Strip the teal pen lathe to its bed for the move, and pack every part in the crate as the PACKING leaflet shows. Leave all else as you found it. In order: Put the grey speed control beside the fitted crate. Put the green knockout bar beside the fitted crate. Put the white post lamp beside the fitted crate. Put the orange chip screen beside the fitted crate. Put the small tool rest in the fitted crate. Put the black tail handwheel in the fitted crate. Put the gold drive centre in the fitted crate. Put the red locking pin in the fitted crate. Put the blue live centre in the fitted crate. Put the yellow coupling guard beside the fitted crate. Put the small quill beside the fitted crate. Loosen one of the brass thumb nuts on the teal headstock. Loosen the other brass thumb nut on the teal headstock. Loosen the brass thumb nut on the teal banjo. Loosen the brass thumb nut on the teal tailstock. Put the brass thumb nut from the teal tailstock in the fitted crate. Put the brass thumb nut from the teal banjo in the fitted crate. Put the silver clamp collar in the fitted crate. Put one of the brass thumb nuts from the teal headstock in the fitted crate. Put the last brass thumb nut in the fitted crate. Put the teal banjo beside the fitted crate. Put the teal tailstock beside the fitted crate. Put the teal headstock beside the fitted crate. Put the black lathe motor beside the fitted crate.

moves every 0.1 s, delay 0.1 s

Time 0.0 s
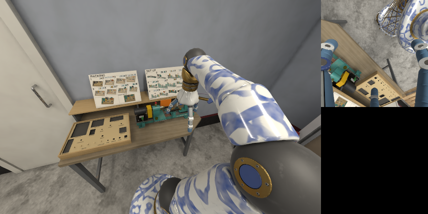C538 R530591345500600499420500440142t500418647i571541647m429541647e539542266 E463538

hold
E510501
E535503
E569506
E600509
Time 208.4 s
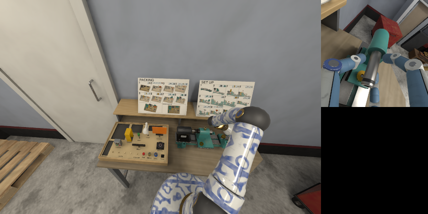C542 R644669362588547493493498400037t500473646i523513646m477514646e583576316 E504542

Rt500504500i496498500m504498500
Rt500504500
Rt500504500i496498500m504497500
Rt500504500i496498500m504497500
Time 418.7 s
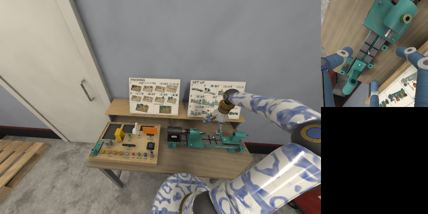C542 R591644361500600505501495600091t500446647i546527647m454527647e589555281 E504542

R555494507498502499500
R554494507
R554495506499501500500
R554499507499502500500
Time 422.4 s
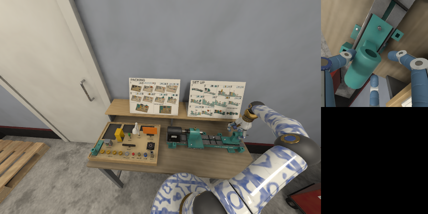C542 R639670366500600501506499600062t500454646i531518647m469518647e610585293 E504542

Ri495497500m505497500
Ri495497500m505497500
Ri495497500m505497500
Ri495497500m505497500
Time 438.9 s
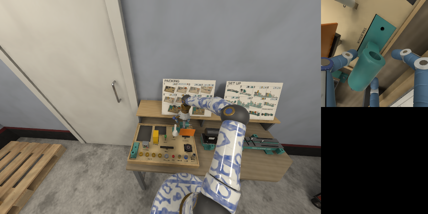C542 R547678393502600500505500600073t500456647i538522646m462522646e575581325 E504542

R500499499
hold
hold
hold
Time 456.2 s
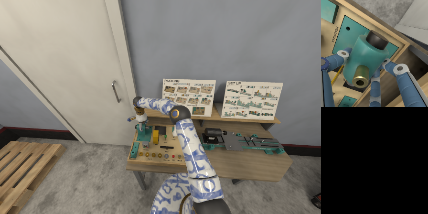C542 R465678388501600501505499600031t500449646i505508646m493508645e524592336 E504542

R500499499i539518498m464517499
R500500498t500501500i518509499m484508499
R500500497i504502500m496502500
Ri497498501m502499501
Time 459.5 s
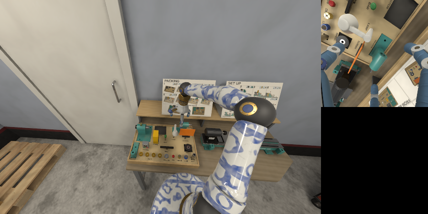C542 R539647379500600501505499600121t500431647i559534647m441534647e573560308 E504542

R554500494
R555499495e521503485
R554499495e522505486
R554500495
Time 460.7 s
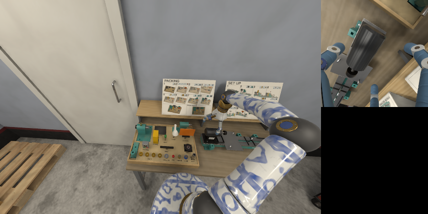C542 R598658373500600500505500600122t500431647i559534647m441534647e597569296 E504542

hold
hold
hold
R500507500
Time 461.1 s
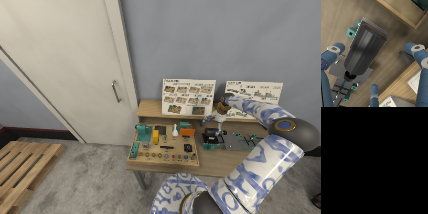C542 R598660373500600500505500600122t500431647i559534647m441534647e597569297 E504542

R500514499500500501500
R500517499
R501516499
R500514500
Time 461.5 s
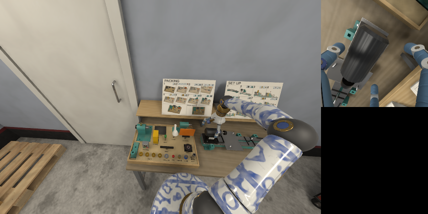C542 R598666373499600500505500600122t500431647i559534647m441534647e598571298 E504542

R499511500
R500506500
R500502500
hold
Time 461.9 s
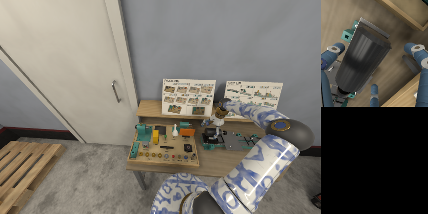C542 R598670373499600500505500600122t500431647i559534647m441534647e598573299 E504542

Rt500504500i498499500m502499500
Rt500506500i496498500m504498500
Ri496498500
Ri496498500m504498500
Ri496498500m504498500
Rt500501500i496497500m504498500
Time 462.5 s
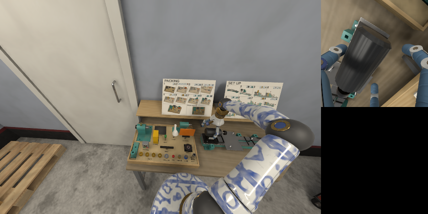C542 R598670373499600500505500600111t500437647i555532647m445532647e598573299 E504542

Rt500502500i496497500m504498500
Rt500503500i496497500m504498500
Rt500503500i496498500m504498500
Rt500499500i496498500m504497500
Ri496498500m504497500
Ri496498500m504497500
Ri496498500m504498500
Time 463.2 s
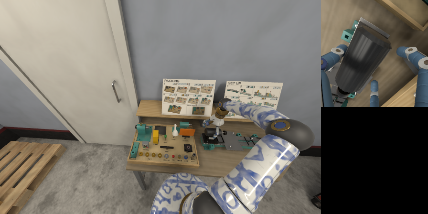C542 R598670373499600500505500600097t500437647i546527647m454527647e598573299 E504542

Ri496498500m504498500
Ri496497500m504498500
Ri496497500m504498500
Ri496497500m504497500
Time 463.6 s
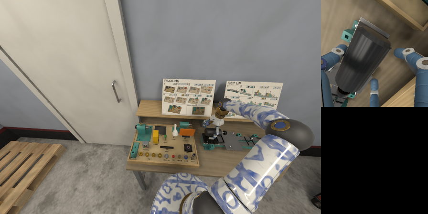C542 R598670373499600500505500600090t500437647i542524647m458524647e598573299 E504542

Ri496498500m504497500
Ri495498500m504497500
Ri495498500m505498500
Ri496498500m505498500
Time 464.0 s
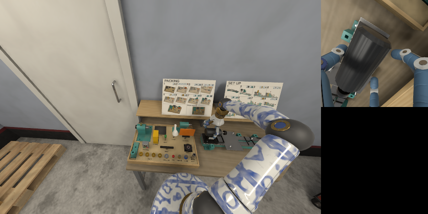C542 R598670373499600500505500600084t500437647i537522647m462521647e598573299 E504542

Ri496497500m505498500
Ri496497500m505497500
Ri496497500m505497500
Ri495497500m505497500
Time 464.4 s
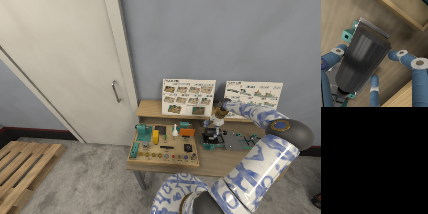C542 R598670373499600500505500600076t500437647i533519647m468519647e598573299 E504542

Ri495498500m505497500
Ri495498500m505497500
Ri495497500m505497500
Ri496497500m505497500
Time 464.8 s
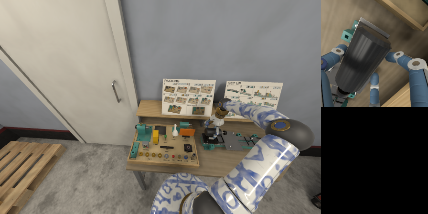C542 R598670373499600500505500600066t500437647i526515647m475515647e598573299 E504542

Ri496497500m505497500
Ri495497500m505497500
Ri495498500m505497500
Ri495497500m505497500
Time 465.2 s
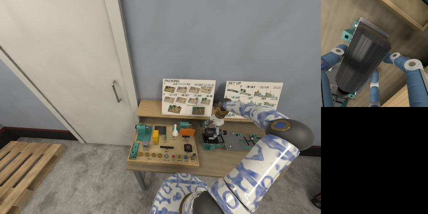C542 R598670373499600500505500600059t500437647i522512647m480512647e598573299 E504542

Ri495497500m505497500
Ri495497500m505497500
Ri495497500m505497500
Ri495497500m505497500
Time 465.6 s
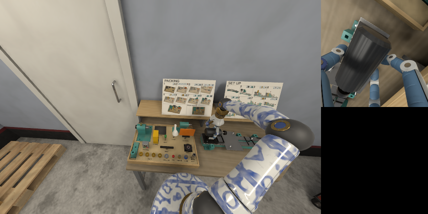C542 R598670373499600500505500600050t500437647i516509647m486509647e598573299 E504542

Ri495497500m505497500
Ri495497499m505496499
Ri494497499m506496499
Ri495497499m506496499
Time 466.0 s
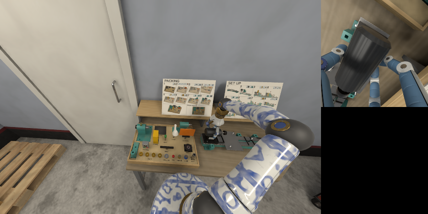C542 R598670373499600500505500600043t500436647i511507647m490506648e598573299 E504542

Ri495496500m506496499
Ri495496500
Rt500506500i498498499m503497498
Rt500520499i484490488m517489487
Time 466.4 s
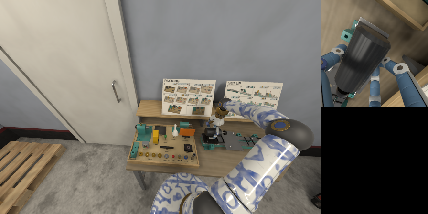C542 R598670373499600500505500600039t500436647i508506648m493506648e598573299 E504542

Rt500534496i472482474m530481473
Rt500542492i465478462m537477461
hold
Ri466478464
hold
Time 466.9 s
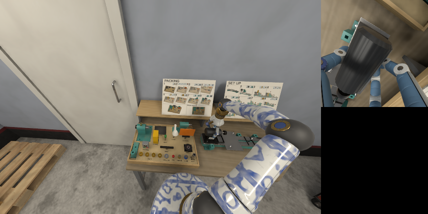C542 R598670373499600500506500600033t500442646i505506646m496506647e598573299 E504542

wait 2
R500497501
R500496501
R500495501
R501494501m535476462
R500488501
R500481500e500495495
R500478500
R500475501
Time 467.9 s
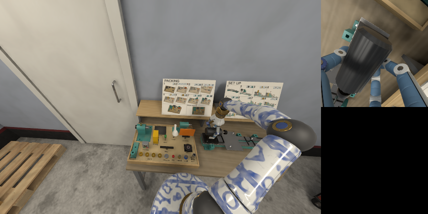C542 R598668372499600500505500600033t500443646i505507646m496506647e598572297 E504542

R500481501500500500500
hold
hold
R499496499
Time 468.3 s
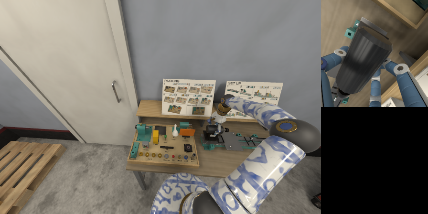C542 R598662373499600502505499600033t500443646i505507646m496506647e598570296 E504542

hold
R499493499
R499484500
R497473500
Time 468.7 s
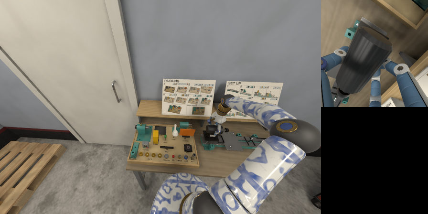C542 R598662373499600502505498600033t500443646i505507646m496506647e598570296 E504542

R490460501
R481452503
R469454507e483487503
R460462509e482490508
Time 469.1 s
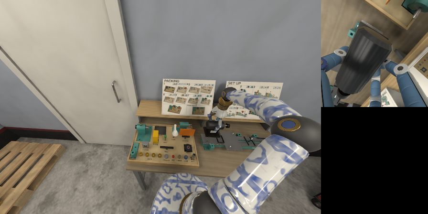C542 R594648374499600502505498600033t500443646i505507646m496506647e593564294 E504542

R454471511
R449478512499500499500
R447482512
R447484512
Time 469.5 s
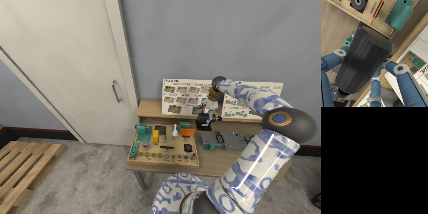C542 R575636378500600501506499600033t500443646i505507646m496506647e584560298 E504542

R448485512e481502521
R448485511498499500500
R449484512
R448483512
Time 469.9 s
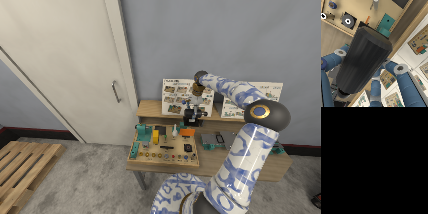C542 R553632384501600501505499600033t500443646i505507646m496506647e575560306 E504542

R448483512
R448484511
R448485511e469512523
R448486512e467516525
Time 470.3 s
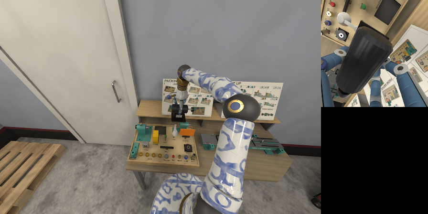C542 R531626389501600500505500600033t500443646i505507646m496506647e563561314 E504542

R448493512499500500500
R451503511
R460520509
R471535506
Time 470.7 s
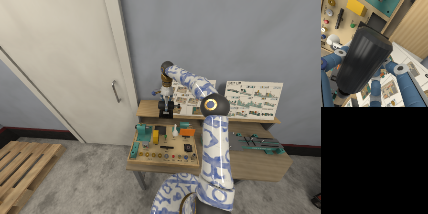C542 R509625395501600500505500600033t500443646i505507646m496506647e548568324 E504542

R485546503
R494550501e504517511
R500551500e507518512
R502551499e507518511
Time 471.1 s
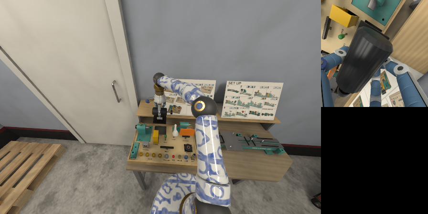C542 R500644397502600500505500600033t500443646i505507646m496506647e545576330 E504542

R502546498
R501539498499499500500
R501527499
R500516499499500500500
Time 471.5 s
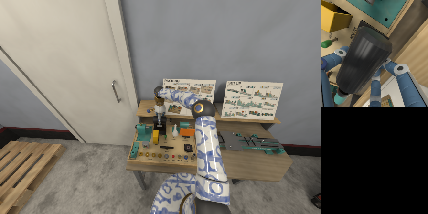C542 R500668397502600500504500600033t500443646i505507646m496506647e546584334 E504542

R501505499
hold
hold
hold
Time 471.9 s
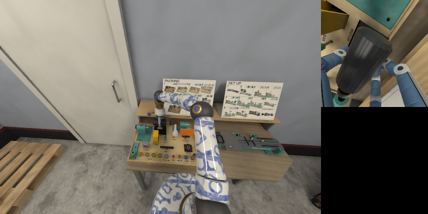C542 R500672397502600500504500600033t500443646i505507646m496506647e546585335 E504542

R501499496501500499500
R501502495502501499500
R501501495
hold
